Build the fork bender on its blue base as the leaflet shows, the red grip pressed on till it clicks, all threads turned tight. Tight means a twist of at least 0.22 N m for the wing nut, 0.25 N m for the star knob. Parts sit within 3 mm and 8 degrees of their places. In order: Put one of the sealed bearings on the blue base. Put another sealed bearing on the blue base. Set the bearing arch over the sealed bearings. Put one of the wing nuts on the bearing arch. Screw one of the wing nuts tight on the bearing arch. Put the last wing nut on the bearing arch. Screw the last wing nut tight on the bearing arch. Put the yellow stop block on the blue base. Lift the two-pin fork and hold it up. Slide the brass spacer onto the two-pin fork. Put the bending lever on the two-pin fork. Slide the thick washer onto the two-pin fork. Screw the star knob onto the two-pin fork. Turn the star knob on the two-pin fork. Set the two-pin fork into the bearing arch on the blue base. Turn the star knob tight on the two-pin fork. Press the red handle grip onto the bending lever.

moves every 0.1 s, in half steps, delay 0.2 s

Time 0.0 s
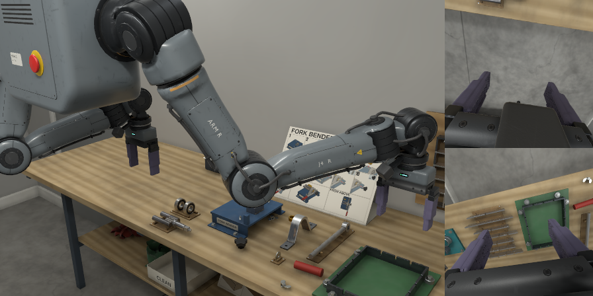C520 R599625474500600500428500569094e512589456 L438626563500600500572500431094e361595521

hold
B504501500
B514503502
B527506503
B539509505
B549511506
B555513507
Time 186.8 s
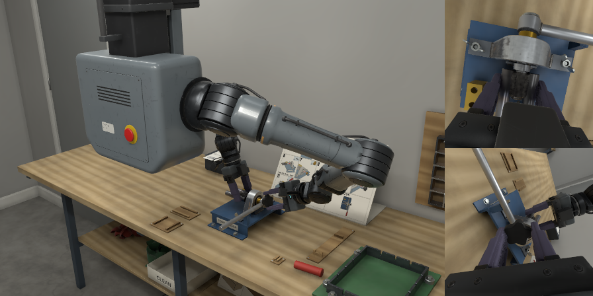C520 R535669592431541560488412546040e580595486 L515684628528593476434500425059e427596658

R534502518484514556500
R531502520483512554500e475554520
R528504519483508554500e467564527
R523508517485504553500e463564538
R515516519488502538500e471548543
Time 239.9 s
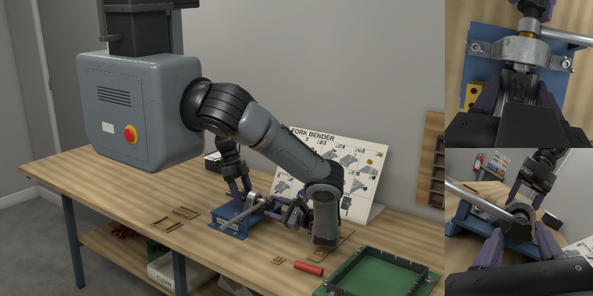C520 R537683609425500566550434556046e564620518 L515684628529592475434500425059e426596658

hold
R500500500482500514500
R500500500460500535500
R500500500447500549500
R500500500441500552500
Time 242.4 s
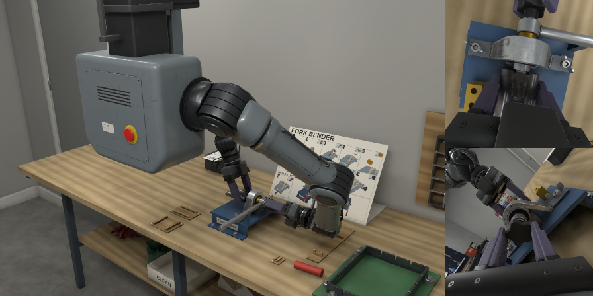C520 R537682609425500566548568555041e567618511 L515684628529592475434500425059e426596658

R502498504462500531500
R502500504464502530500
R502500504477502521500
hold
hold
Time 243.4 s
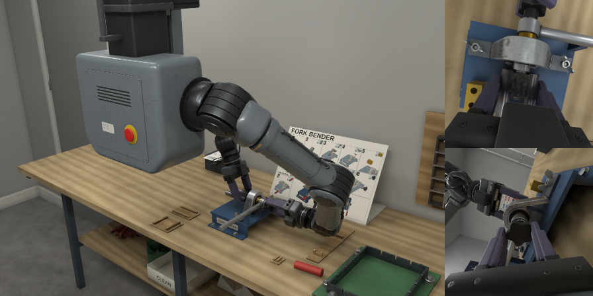C520 R537682609425500566531588536040e566619510 L515684628529593475434500425059e427596658

hold
hold
hold
R501500502500500500515 L499496503500502500515
L501500502
hold
L500500500500500500500
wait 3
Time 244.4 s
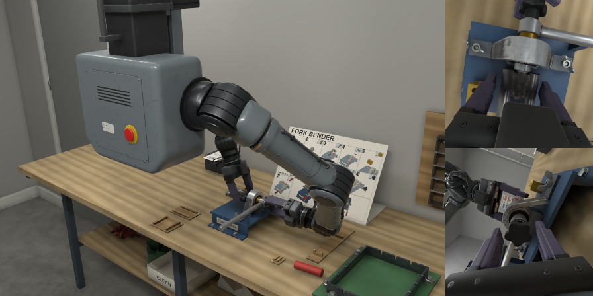C520 R537682609425500566531588536055e566619510 L515684628529592475434500425074e426596658

hold
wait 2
R499500498496500502500
R499500498494500506500
hold
hold
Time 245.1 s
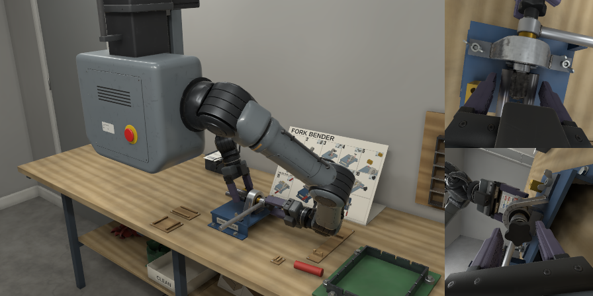C520 R537682609425500566530589534055e566619510 L515684628529592475434500425074e427596658

R501500497 L501496502
R518498483 L499474503
R535492472500500496500 L496452505501500502500
R534476475498500479500 L475444522506500506500
R522460482497498461500 L453446543510500510500
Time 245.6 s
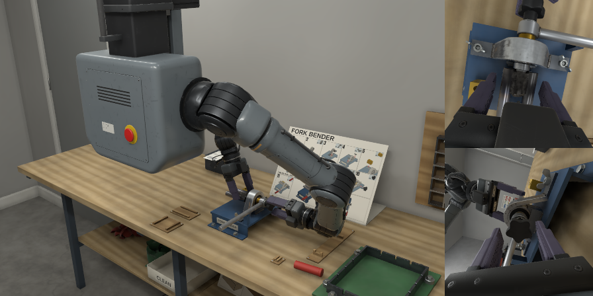C520 R540682606425500566529590533055e567618509 L515680629529593475434500425074e426595659

R516456483498496454500 L438456558513500516500
R512464476497494452489 L430468560514500518500
R513480464496490450500 L426474562514500518500e471460513
R512494455494488451500 L426472564517502518500e474446514
R514508445494486451500 L426470566517502518500e480432513
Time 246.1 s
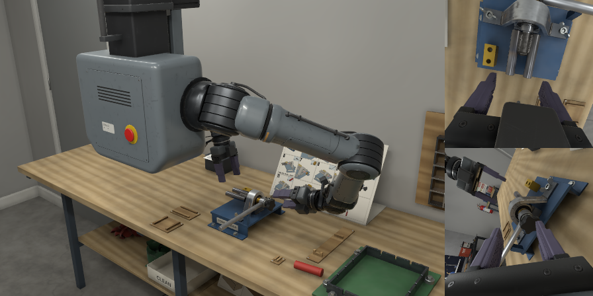C520 R545672600429530563560573533055e580596500 L500668641517597485434500425074e419585663

R516518437493484452500 L427472564514500518500e481424510
R516522432492482455500e505458470 L437476556513498516500e482436509
R516524432492480455500e502468465 L453480543511500512500e490454503
R518524432492478455500e500480470 L473490521e494474501
R518520432490476456500e499480473
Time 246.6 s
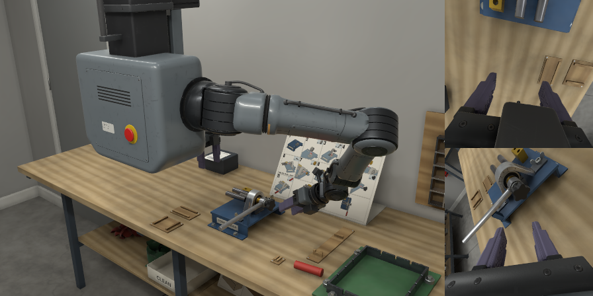C520 R549676584442564551582542540044e585579493 L482661658502600499434501425074e412568666

R518520432486474457500e498488474 L500500500
R520522431485474458500e497494477
R518520432486474460500e499486485
R519520433484472461500e500488491
R521518432480470463500e499500494
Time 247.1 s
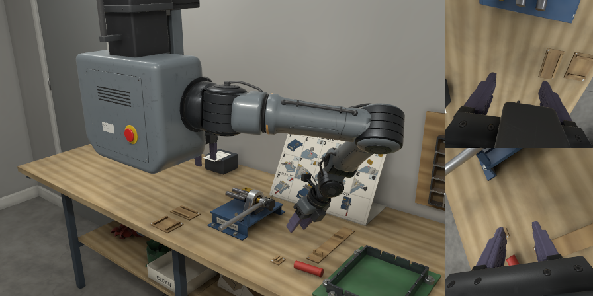C520 R555682564464588532581513557044e584574484 L479660660501600500434500425074e411565666

R520518431479470464500
R520518435479470466500
R516518441479472468500
R513526452481478476500e502518517
R508534464488486486500
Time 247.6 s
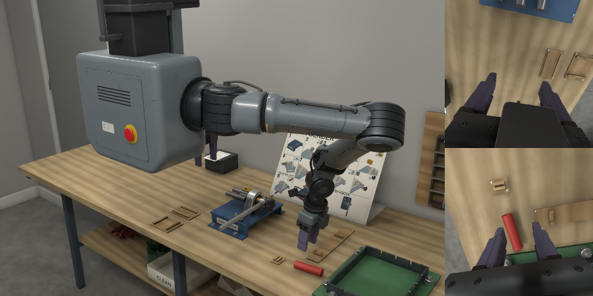C520 R560687546491599508564499577044e584573483 L479660659501600500434500425074e411565666

R504524478494494494500
L500500500
hold
hold
R493530504
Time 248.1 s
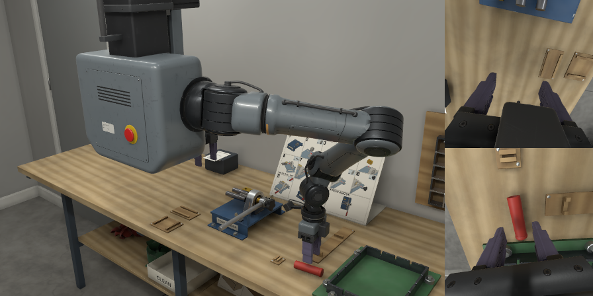C520 R562692539500600500556500583044e584576485 L479660660501600500434500425074e411565666

R490558507498502501500
R491560505
R496546502
R500524500
R500508500
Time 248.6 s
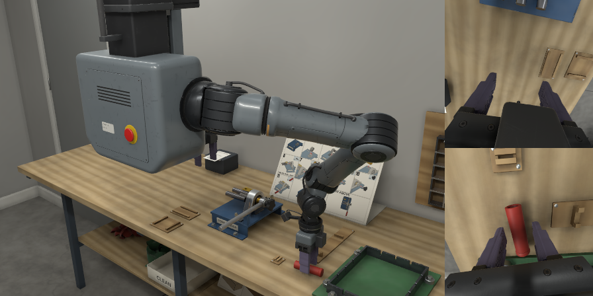C520 R560702540500600499557501582044e584581490 L479660660500600500434500425074e411565666

R501500502502500499500
R502500499502500499468
R499500498500500500500
hold
hold
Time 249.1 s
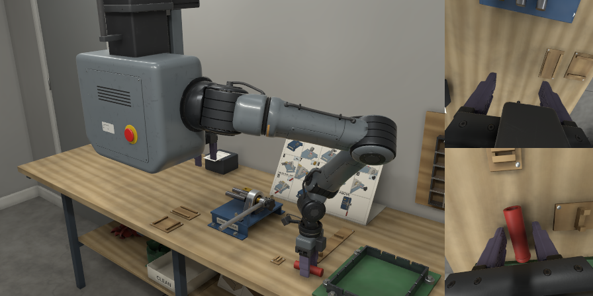C520 R560704540500600500557500582044e584583491 L479660660501600500434500425074e411565666

hold
hold
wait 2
R492478502502506504500
R478458505506516506500
R456460510509530513500
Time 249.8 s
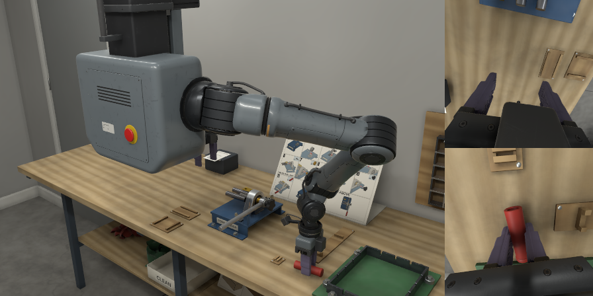C520 R560704540500600500557500582024e584583491 L479660660501600500434500425074e411565666

R432474513514544522500
R422480514514550526500
R422478514512550527500
R424478515510548531500
R424478515509548534500e492502472
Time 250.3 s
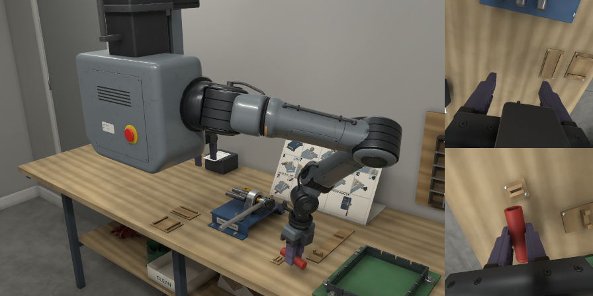C520 R546696543487598511580504560024e583582482 L479660660501600500434500425074e411565666

R423478514506548533500
R423476514504546534500
R423476516504546537500
R424476515501544540500
R423476514499542541500
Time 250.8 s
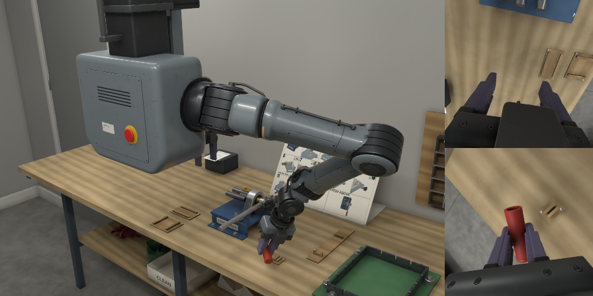C520 R525690547467590528594528520024e581583475 L479660660501600500434500425074e411565666

R424476515497540542500
R423476514496538543500
R426476514494538544500
R429478515492536545500
R433480515492532545500e494528514
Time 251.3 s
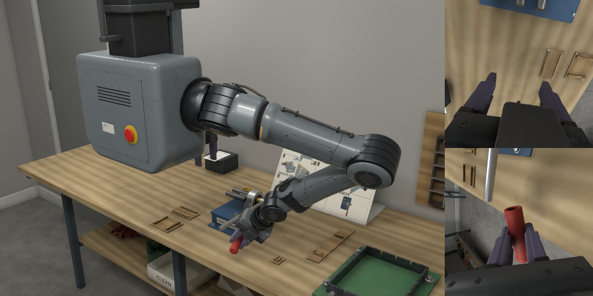C520 R504683551449574544577562484024e578589471 L479660660501600500434500425074e411565666

R442490519494524535500e495532525
R451504526496514522500e494542531
R461518532497506511500
R474526532
R489518522
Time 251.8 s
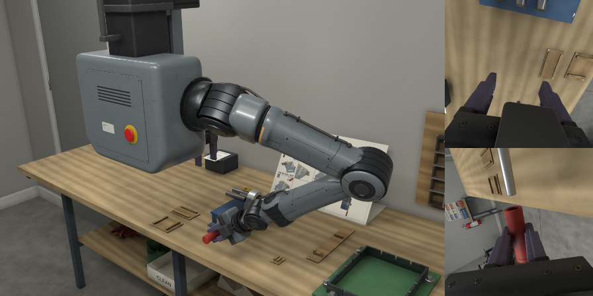C520 R487680556439558554544582463024e576598476 L479660659501600500434500425074e411565666

hold
hold
hold
R506500503502500499500
R513500507502498499500
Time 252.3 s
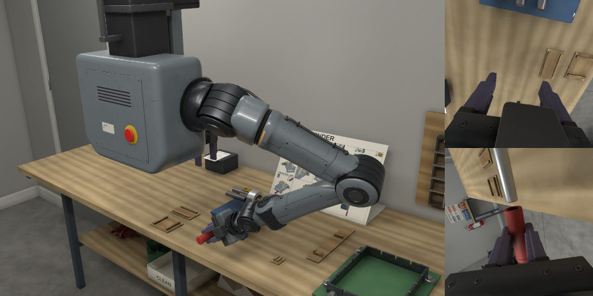C520 R483684560439558554543582461024e575603481 L479660659501600500434500425074e411565666

R514502509
R510502510
R507500510
R509498509
R508498507
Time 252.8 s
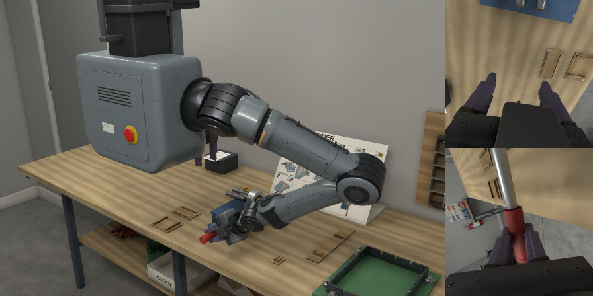C520 R486684562438557554544582463024e576603482 L479660660501600500434500425074e411565666

hold
hold
R516498517
R529498534
R535498540
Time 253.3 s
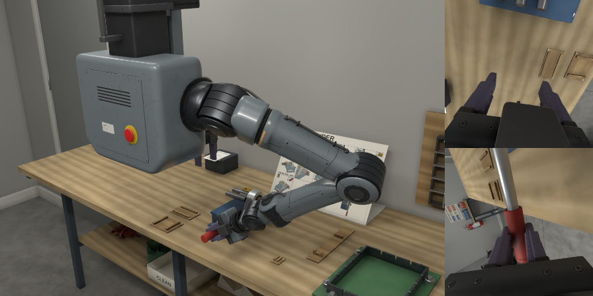C520 R487684563438558554544582462024e576602483 L479660660501600500434500425074e411565666

R534498539
R529498534
R527498529
R524498528
R520500521
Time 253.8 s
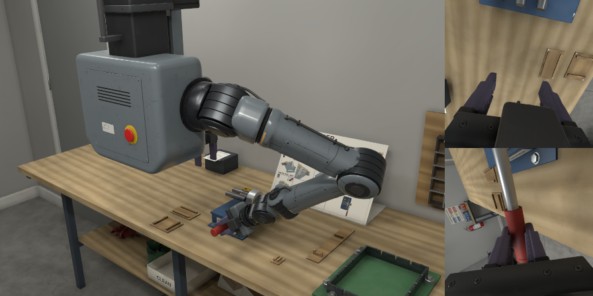C520 R494684573438558554543582462024e577601487 L479660659501600500434500425074e411565666

R515500515e504494512
R512500514e504494512
R514498518500502500500e502496508
R518498520e502498508
hold
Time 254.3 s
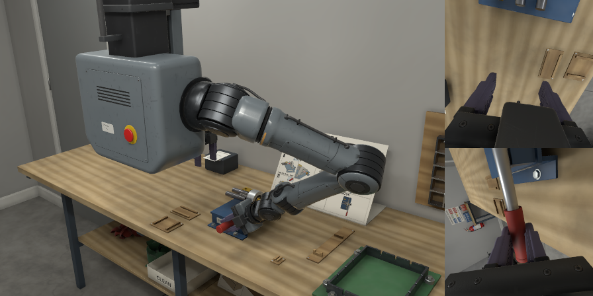C520 R498684577438558554544582463024e578600490 L479660659500600500434500425074e411565666

hold
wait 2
R519496524
R523496526
hold
hold
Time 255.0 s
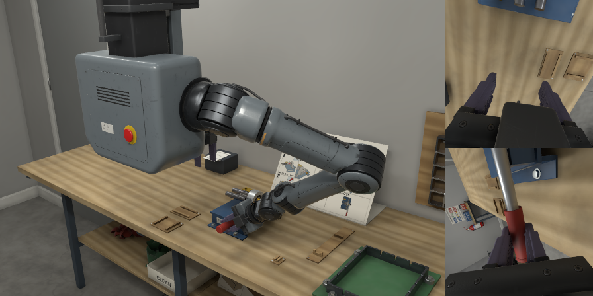C520 R498684577437557553543582462024e578600491 L479660659500600500434500425074e411565666

R514498518
R507498510
R500498500
R496498493
R495498491
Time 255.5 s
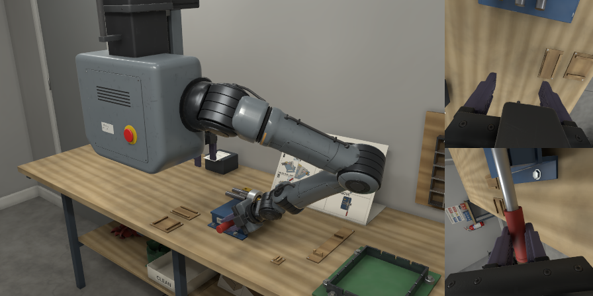C520 R498684577437557553543582462024e578600491 L479660659500600500434500425074e411565666

hold
hold
R498500496
R500500500500500500518
hold
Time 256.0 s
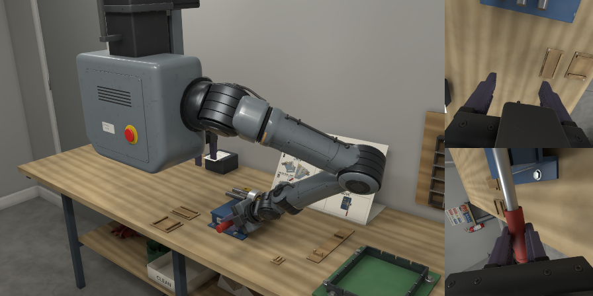C520 R498684577439558554543582462024e578600490 L479660660501600500434500425074e411565666

R500500500
hold
hold
hold
R503498496
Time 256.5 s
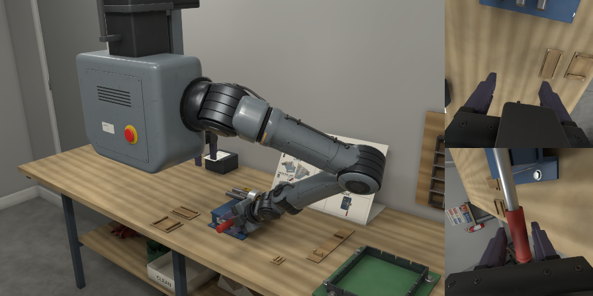C520 R498684578439557554543582462042e578600490 L479660660501600500434500425074e411565666

R515486485
R532470474
R546450467
R553432467
R552424475
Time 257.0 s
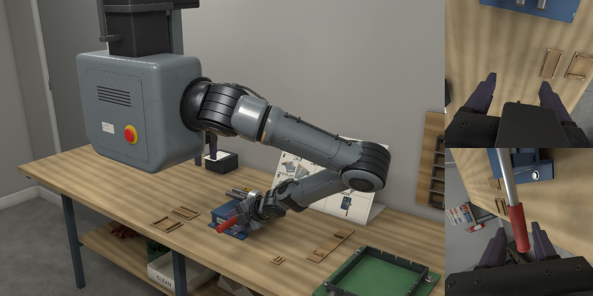C520 R503679574439558554543582462042e579597485 L479660660501600500434500425074e411565666

R547422482
R537430489
R530446493
R516470496
hold
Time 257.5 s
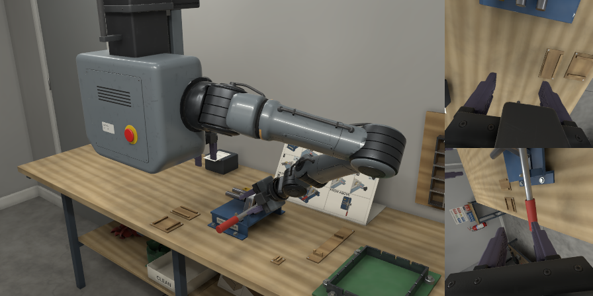C520 R516659568439558554543582462042e579581469 L479660659501600500434500425074e411565666

hold
hold
hold
hold
hold
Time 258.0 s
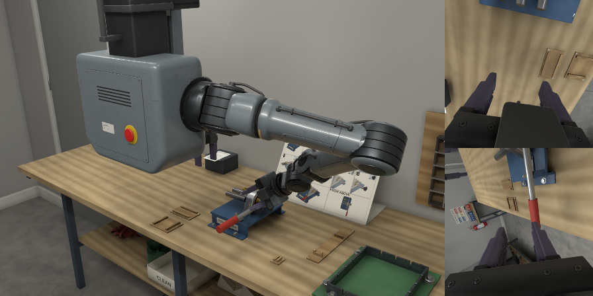C520 R517657568439557554543582462042e578579467 L479660660501600500434500425074e411565666

hold
hold
hold
hold
hold
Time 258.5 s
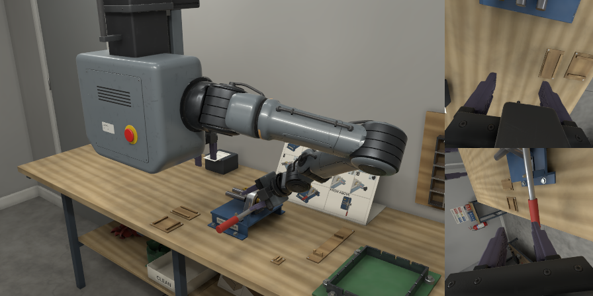C520 R517657568438557554543582462042e578579467 L479660660501600500434500425074e411565666

done
